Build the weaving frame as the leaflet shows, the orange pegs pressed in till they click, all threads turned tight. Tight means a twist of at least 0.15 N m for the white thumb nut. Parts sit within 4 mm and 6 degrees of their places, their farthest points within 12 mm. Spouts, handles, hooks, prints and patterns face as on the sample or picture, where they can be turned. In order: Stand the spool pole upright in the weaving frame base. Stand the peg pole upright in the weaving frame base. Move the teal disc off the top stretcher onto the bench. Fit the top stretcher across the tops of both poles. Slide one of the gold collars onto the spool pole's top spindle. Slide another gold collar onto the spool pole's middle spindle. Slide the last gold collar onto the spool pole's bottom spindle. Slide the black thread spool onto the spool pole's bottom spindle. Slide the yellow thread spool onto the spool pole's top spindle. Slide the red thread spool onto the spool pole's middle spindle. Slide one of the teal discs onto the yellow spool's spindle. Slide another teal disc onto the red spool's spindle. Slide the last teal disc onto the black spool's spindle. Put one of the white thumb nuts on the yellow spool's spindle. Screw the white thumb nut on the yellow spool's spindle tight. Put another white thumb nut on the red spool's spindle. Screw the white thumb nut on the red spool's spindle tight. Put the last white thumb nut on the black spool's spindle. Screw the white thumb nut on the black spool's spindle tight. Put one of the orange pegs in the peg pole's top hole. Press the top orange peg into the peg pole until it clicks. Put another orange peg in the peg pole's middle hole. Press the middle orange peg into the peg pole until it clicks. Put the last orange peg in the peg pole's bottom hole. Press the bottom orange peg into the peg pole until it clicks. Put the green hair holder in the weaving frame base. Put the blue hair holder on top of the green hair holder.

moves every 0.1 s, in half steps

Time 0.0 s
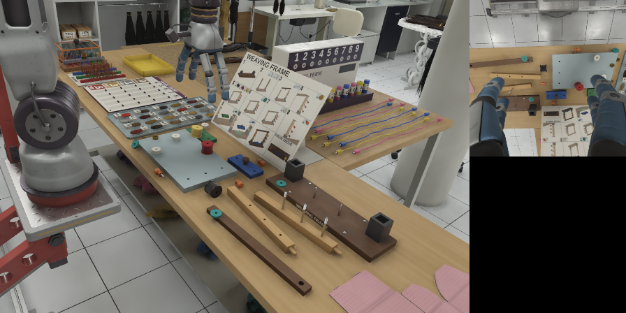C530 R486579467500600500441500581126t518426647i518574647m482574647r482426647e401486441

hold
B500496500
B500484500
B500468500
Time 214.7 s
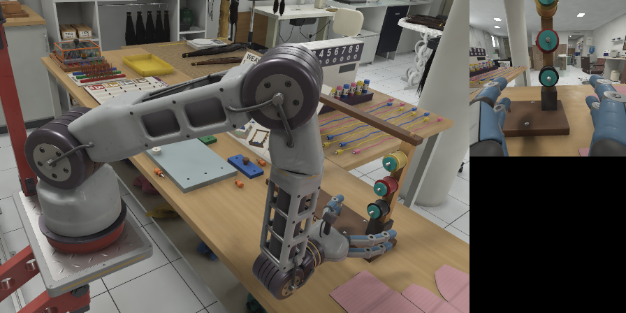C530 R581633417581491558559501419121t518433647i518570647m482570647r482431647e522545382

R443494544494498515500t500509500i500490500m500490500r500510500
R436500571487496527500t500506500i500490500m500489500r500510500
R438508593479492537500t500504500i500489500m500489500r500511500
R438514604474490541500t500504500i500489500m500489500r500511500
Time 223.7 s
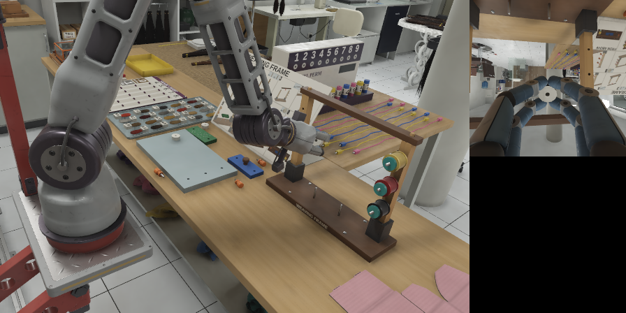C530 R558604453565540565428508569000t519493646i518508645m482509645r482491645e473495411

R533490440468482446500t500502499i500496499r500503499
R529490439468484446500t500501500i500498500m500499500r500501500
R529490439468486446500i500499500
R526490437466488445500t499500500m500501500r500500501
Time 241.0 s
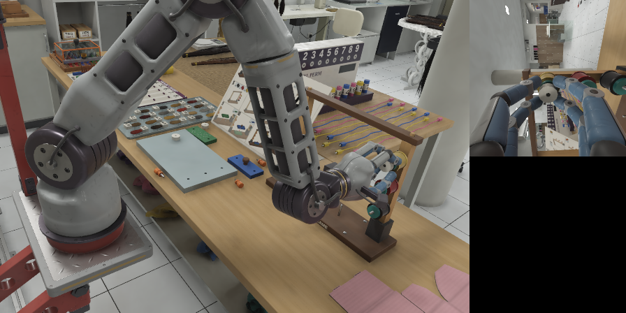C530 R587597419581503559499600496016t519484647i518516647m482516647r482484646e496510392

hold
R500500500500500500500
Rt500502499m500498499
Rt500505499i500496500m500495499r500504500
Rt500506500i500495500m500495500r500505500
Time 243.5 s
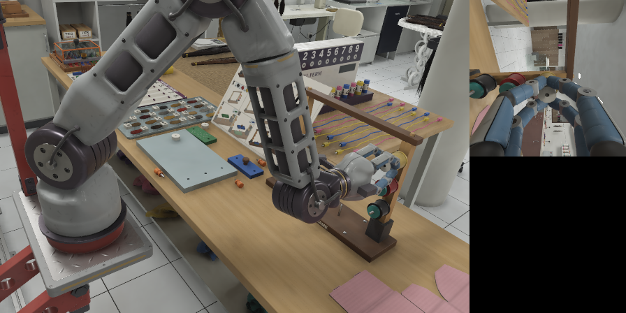C530 R587597419581503559510401491000t519492646i518506645m482507645r482493645e496510392

R500500500599504569500t500499500
R500500500599502571500i500503501
R500500500599502571500m500501500
R499500502599504571500
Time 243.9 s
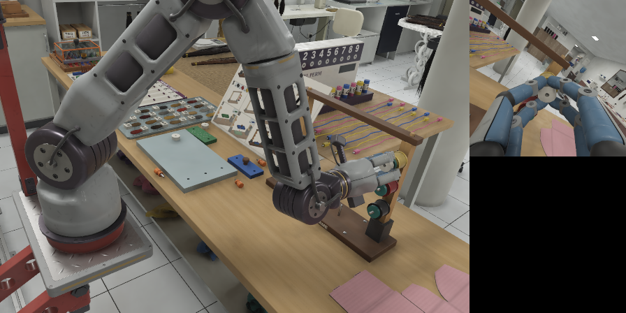C530 R587597419581503559552449431000t519491646i518507646m482508646r482493646e496510392

R499500502599504571500
R500498500599504571500
R500498500597504570500
R500498500597504570500
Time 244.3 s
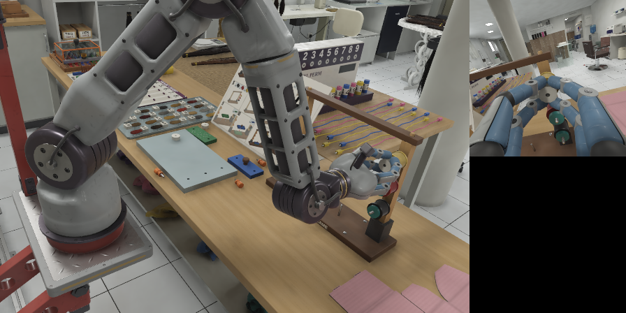C530 R587597419581503559554535424001t519491646i518508646m482509646r482493646e496510392

R500498500599504569500
R500500500597504568500
R500500500570502550500
hold
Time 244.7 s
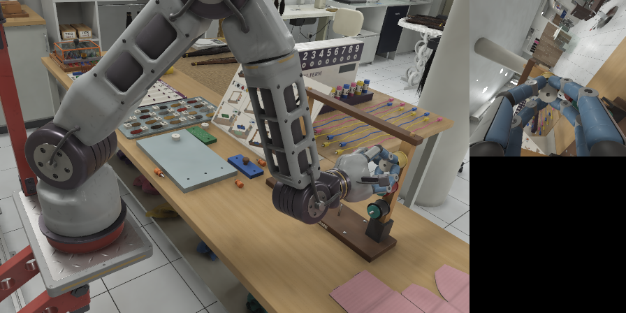C530 R587597420581503559526588460001t519491646i518508646m482509646r482493646e496510392

R500500500507500505500
hold
hold
R500500500498500499500
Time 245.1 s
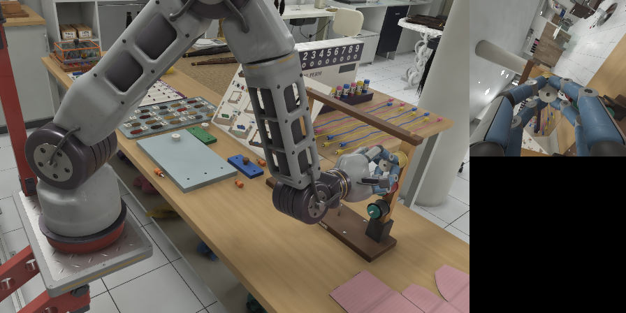C530 R587597420581503559526588461001t519491646i518508646m482509646r482493646e496510392

R500500500497500497500t500497500i500503500m500502500r500496500
R500500500495500496500t500491501i500509501m500508501r500490501
R500500500495500496500t500486501i500515501m500514501r500484501
R500500500494500498500t500487501i500514501m500514501r500485501
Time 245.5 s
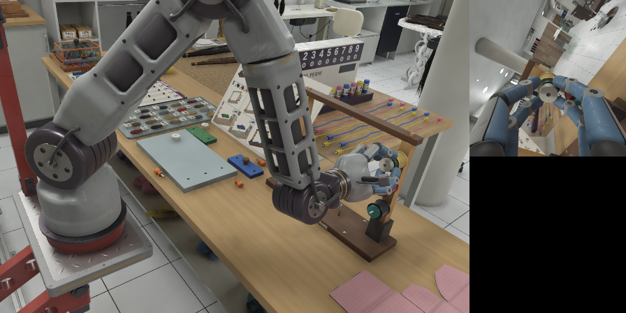C530 R587597419581502559528586458022t519480647i518519647m482518647r482482647e496510392

R500500500490500494500t500492500i500509500m500509500
R500498500456498469500
R500500500423498445500
R500500500406498433500
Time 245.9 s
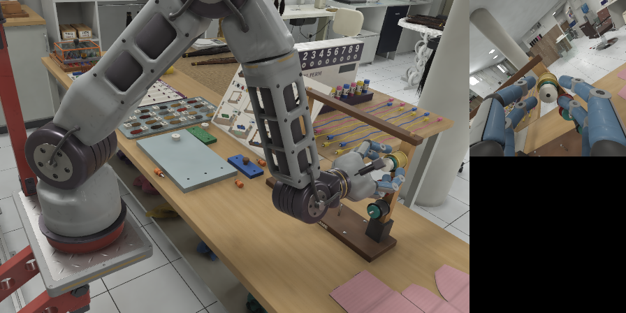C530 R587597419581503559549553430034t519475647i518525647m482524647r482475647e496510392

R500500500403496430500
R500500500403496430500
R500502500403496430500
R500500500403496432500
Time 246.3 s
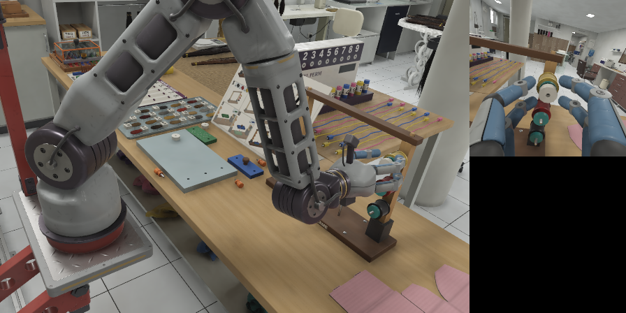C530 R587597420581503559556467424034t519475647i518525647m482525647r482475647e496510392

R500500500403496432500
R500500500403496430500
R500500500403496430500
R500500500403496430500
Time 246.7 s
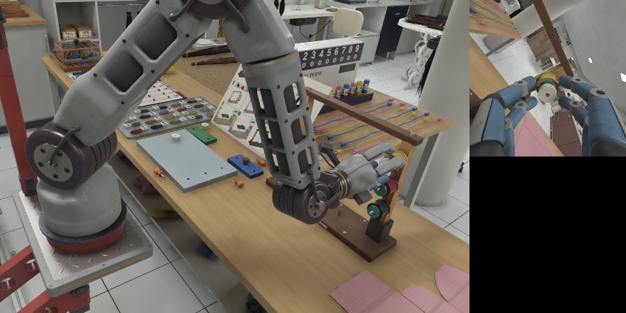C530 R587597419581503559522406474034t519475647i518525647m482525647r482475647e496510392

R500500500403496430500
R500500500403498430500
R500498500403498430500
R500500500403496432500
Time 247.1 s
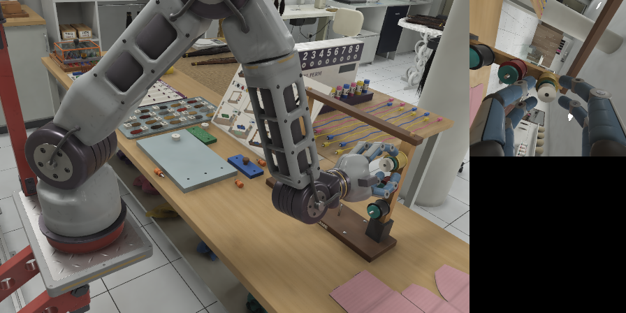C530 R587597420581502559472414543034t519475647i518525647m482525647r482475647e496510392

R500500500403496432500
R500500500403496430500
R500500500403496430500
R500496500403498430500
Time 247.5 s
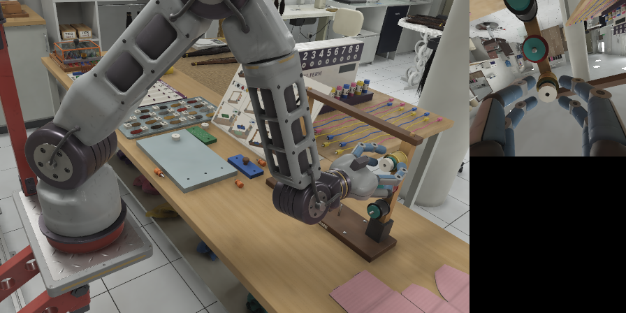C530 R587597419581503559442485580034t519475647i518525647m482525647r482475647e496510392

R498492504403498430500
R495492507403496430500
R494494508403496432500
R494498510403498432500
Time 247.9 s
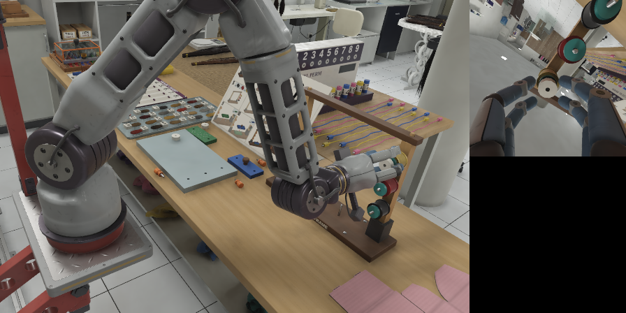C530 R586596421581503559455567559034t519475647i518525647m482525647r482475647e495509393

R491502511403498430500
R491508511403496430500
R494512510410496435500
R495508507443498459500
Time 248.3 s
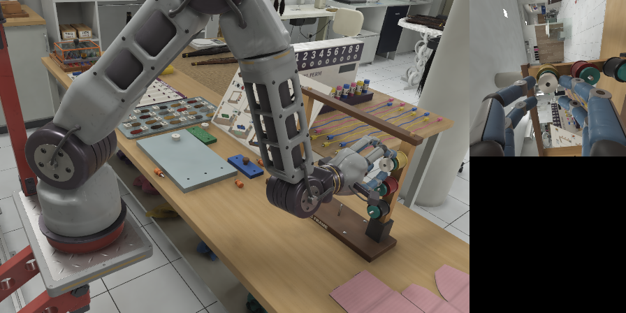C530 R584597423581503559497600499034t519475647i518525647m482525647r482475647e495509394

R497504501478500485500
hold
hold
Rt500502500i500498500m500498500r500503500
R501502498t500506500i500494500m500494500r500506500
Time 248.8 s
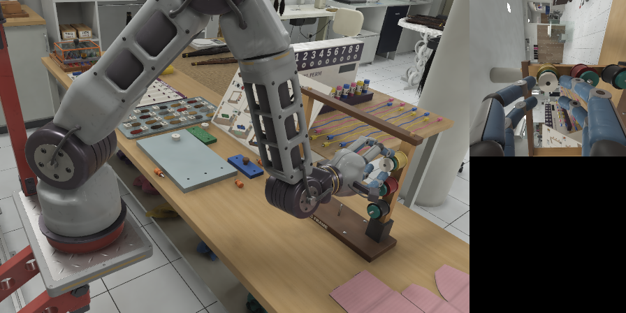C530 R584597423581503559500600495033t519475647i518524647m482524647r482475647e495509394

R499502497t500509500i500491500r500509500
Rt500505500i500495500m500494500r500506500
Rt500500499i500499500m500494500r500506500
R501500498507500505500t500504499i500495499m500497499r500503499
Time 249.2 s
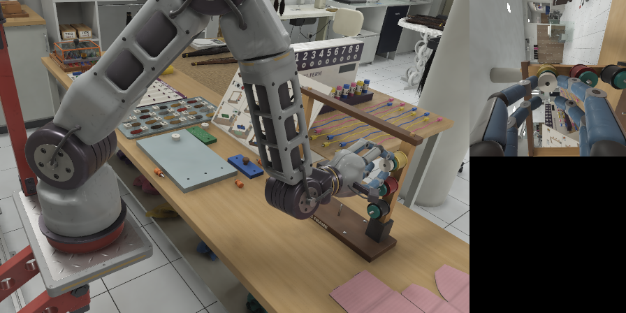C530 R584598423581503559500600495025t519480647i518520647m482517647r482483647e496509394

R501494498537500526500t500508498i500490497m500494497r500507497
R503486499568502550500t500511496i500486494m500490495r500511495
R503484497583502560500t500512496i500485494m500490496r500511496
R505486493585504561500r500507497
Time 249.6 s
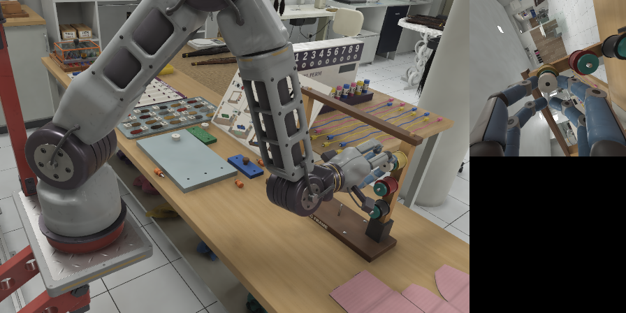C530 R584596422581503559471589536022t519481647i518519647m482508643r482493643e494508394

R506488490587504562500m500497499r500503499
R508488490587504562500
R509492489587502562500
R510494487587502562500
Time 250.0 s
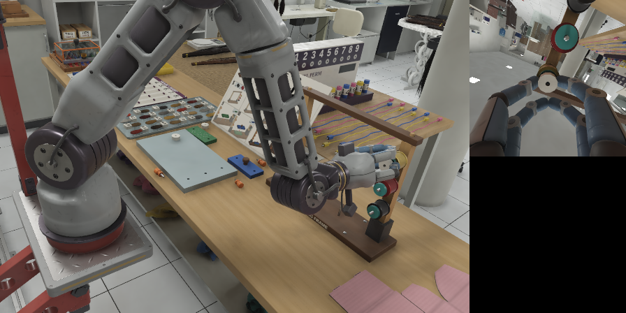C530 R586593420581502559443530577022t519481647i518519647m482507643r482494643e493507393

R510498487586504564500
R510502487586504563500
R508504486587504562500
R507508488587504562500
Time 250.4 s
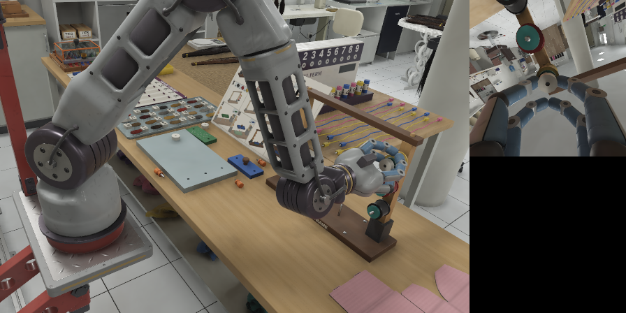C530 R588594417581503559449453572022t519481647i518519647m482507643r482494643e494508391

R506510490587502562500
R506512492589502562500
R504514495589504562500
R502516496586504563500
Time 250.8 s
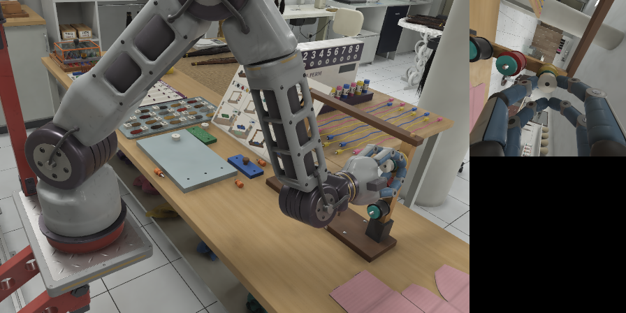C530 R589596416581502559486404523022t518481647i518519646m482507643r482494643e496511390

R500516500586502563500
R497516501582502558500
R499510502552502536500
hold
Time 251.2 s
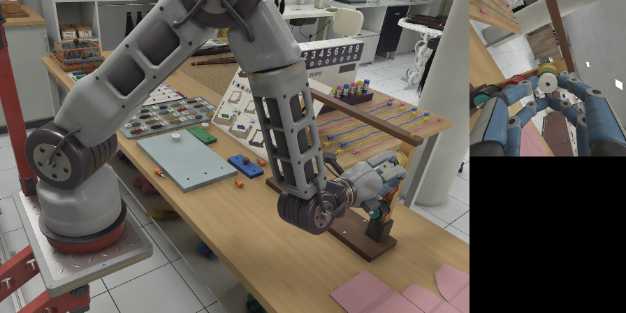C530 R589599416581502559524407471022t518481647i518519646m482507643r482494643e498512389

R500500500
hold
hold
hold
R499504502522502515500t500518492i499476490m500489495r500511494
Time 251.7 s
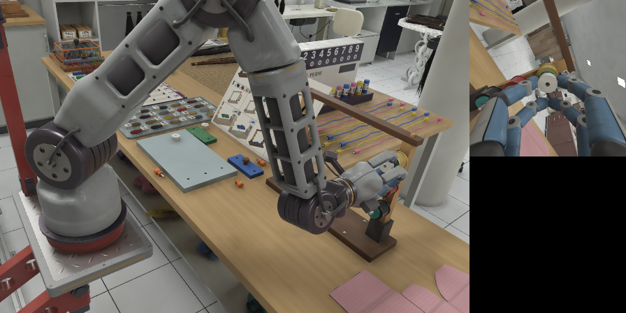C530 R589599416581503559526409469022t518481647i518519646m482507643r482494643e498512389

R497508503544502531500t500527487i499464481m500477487r500522486
R496508505552502536500t501529485i499461478m500475484r500525484
R496508505552502536500t501529485i499459477m500475484r500525484
R496506505550502536500i499460477
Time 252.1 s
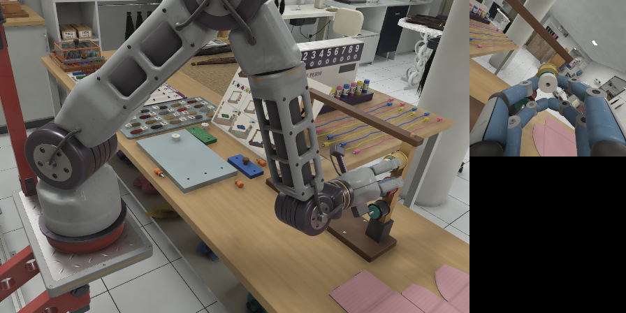C530 R588601417581502559546436439020t518482646i518519646m482505642r482495642e499513389

R496506505547500534500i499459477
R498504504530500523500
R499502502511500509500
Ri499460477
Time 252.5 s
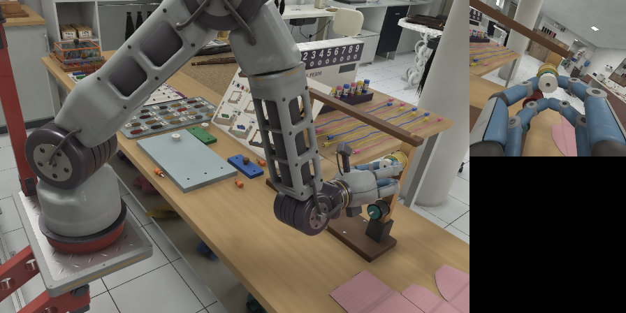C530 R588601417581503559553453429021t517482646i518519646m482505642r482495642e499513390

Ri499460477
R500502500505500504500i499459477
R498502504522502515500i499459477
R495504507540502529500i498459477
R495504507548502535500i498459477
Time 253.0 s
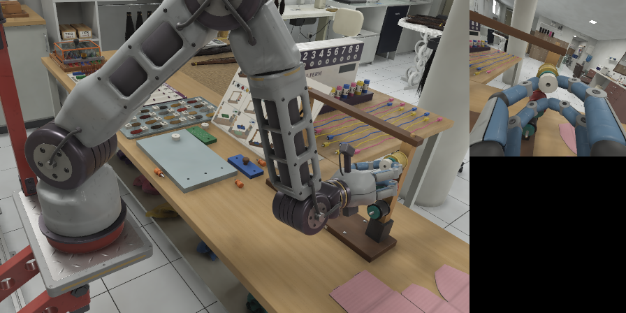C530 R587602418581503559557470423021t517482646i518519646m482505642r482495642e499513390

R495502507545502532500i498459477
R498502506530500521500i498459477
Ri498459477
Ri498459477
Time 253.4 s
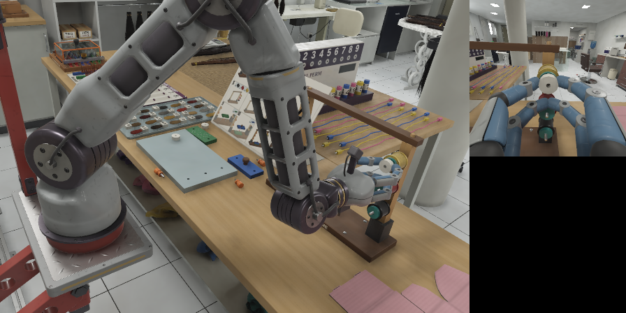C530 R586601419581502559559496419021t517482646i518519647m482505642r482495642e499513390

Ri498459477
R500504500505500504500i498459477
R498506504519500517500i497459477
R495506507536502528500i497460477
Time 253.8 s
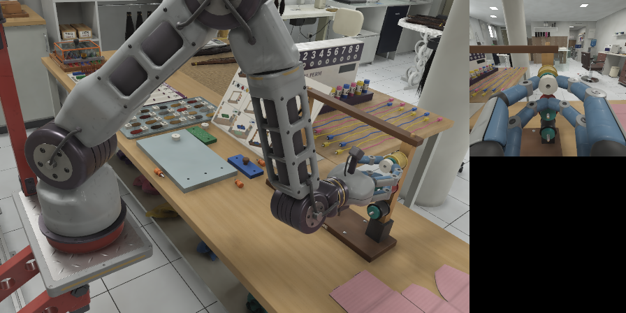C530 R586601419581502559559503419019t518483646i518519646m482505642r482495642e499513391

R494506508546502536500i497460477
R494506508546500536500i497460477
R496510505530500523500i497460477
R498510504i497461477
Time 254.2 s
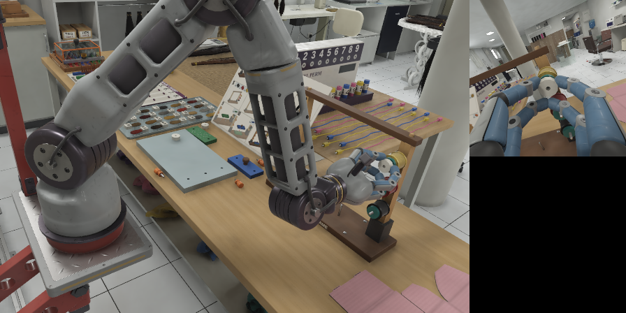C530 R585600420581501559554537425018t518483646i518518646m482505642r482495642e499512391

R498512504502500505500i497461477
Ri497461477
R499510502i497461477
R501506503i497461477
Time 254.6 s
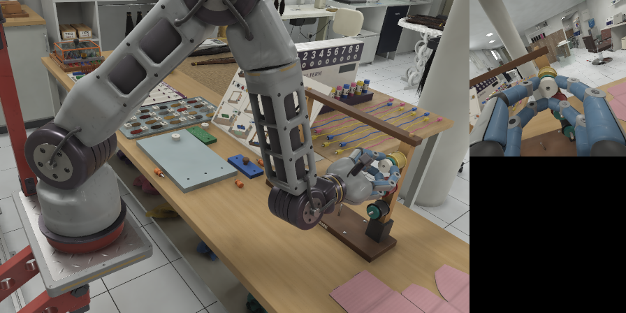C530 R585600420581502559554537425018t518483646i518517646m482505642r482495642e498512391

R502502501i497461477
R500500500i497461477
R500502500i497461477
Ri496461477
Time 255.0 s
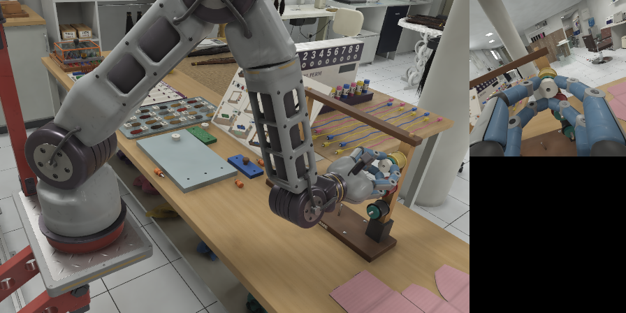C530 R586599420581502559554538425013t519486645i518515645m482505642r482495642e498511392

Ri496462477
Rt500518492i497473486m500481489r500519489
Rt499505498i499491497m500493497r500507497
Rt499498500i500501500m500500501r500500501
Ri500501500m500501500r500499500
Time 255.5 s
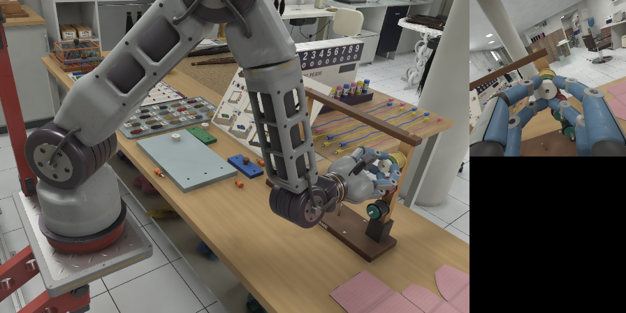C530 R586599420581502559553539425014t520485645i518515646m482507643r482494643e498511391

Rt499499499i500501499
Rt499499500i500501500m500500499r500500499
Rt499497500i500503500m500502499r500498499
Rt499492501i500507501m500510502r500490502
Rt499489501i500510501m500514503r500486503
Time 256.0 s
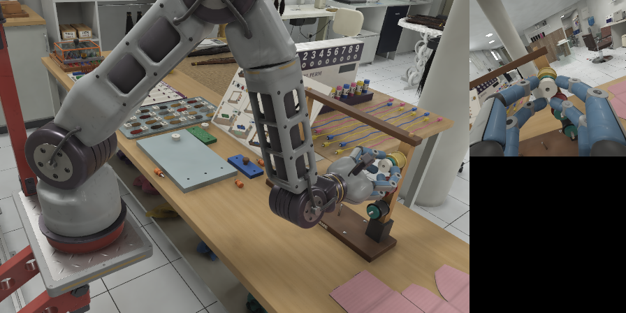C530 R586600420581503559553539425026t519479646i518521646m482513643r482488643e498512392

Rt499490501i500509500m500513503r500486503
Rt500497501i500504500m500509502r500491502
Rt500502500i500500501r500494501
Rt500503500i500498500m500503501r500497501
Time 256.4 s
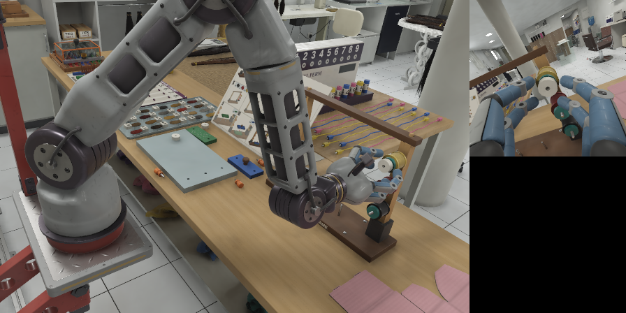C530 R586600420581503559553539425036t518474646i518526647m482523646r482476646e498512392

hold
Ri500499500
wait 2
R498500499
R493500495
R485500489
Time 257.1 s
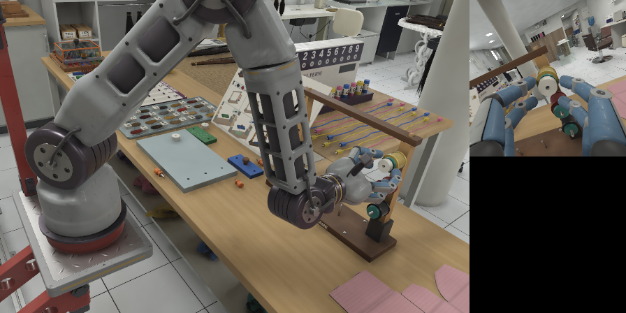C530 R584600419581503559553539425034t518475646i518525647m482524646r482475646e498511391

R479500483
R473500480
R475500481
R482498486
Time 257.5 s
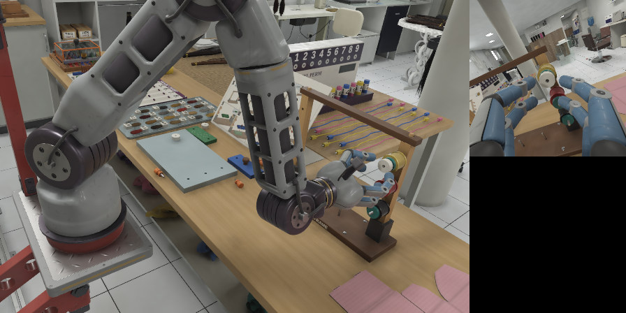C530 R579600415581503559553539425034t518475646i518525647m482524646r482475646e496510388

R490498494
R496500498
hold
hold
hold
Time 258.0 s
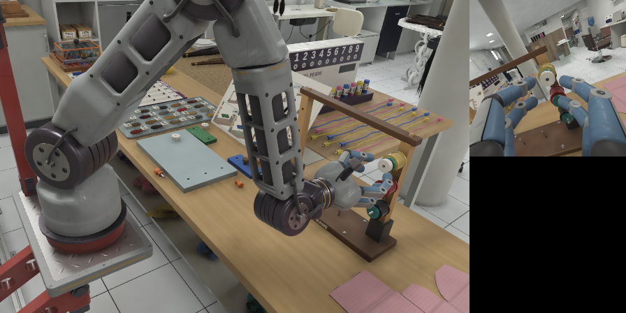C530 R579600415581503559553539425034t518475646i518525647m482524646r482475646e495510388

R496492505497502501500t500503500i500496500m500497500r500503500
R489482515495502502500t500504500i500495500m500496500r500504500
R476462538487504505500t500504500m500496500r500504500
R463446558479506509500t500509497i500486495m500487496r500513496
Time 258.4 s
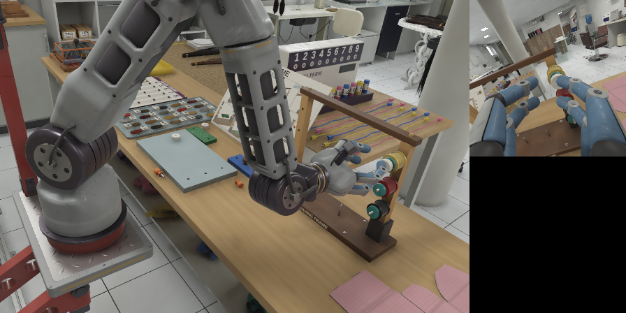C530 R575594420582509557551535421025t518479646i518520647m482521646r482479646e489505392

R447436576475508509500t500500501i500499500m500499500r500501500
R442442584477506510500t500505499i500492498m500493498r500507498
R435450590478502511500t500497501i500506502m500505502r500495502
R433462594480500511500i500504501
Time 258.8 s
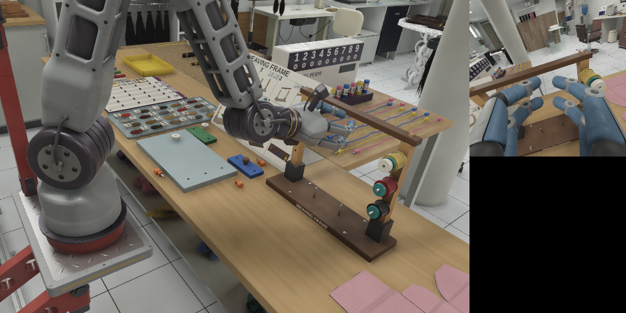C530 R562584438583524551546524414018t518482646i518516646m482517646r482483645e461490406

R430474597482496512500t500497501
R430484597485494515500
R428492596487492516500
R426502595487488516500
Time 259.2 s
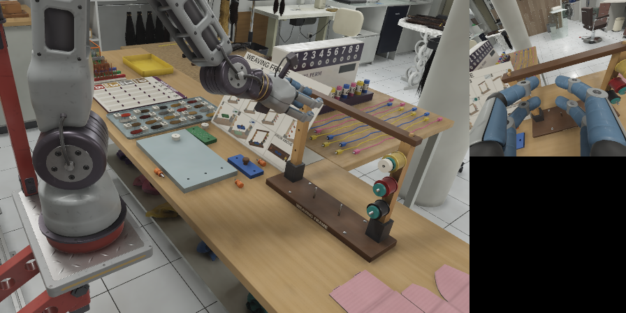C530 R547581459577539551547519414023t518480646i518519646m482520646r482480646e440486410

R427510593486486518500
R427516593487486521500
R426522591487484521500
R425526588487484521500
